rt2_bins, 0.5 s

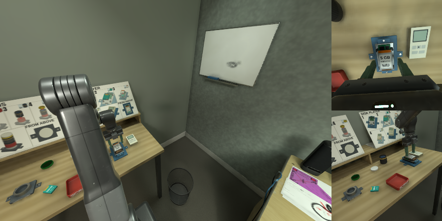R 545 -109 76, 0 0 -100, -2 -100 0, 62. Camera -96 -54 659, 69 -52 -51, -60 -80 0

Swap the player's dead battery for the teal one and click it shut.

0 127 130 119 128 128 128 111
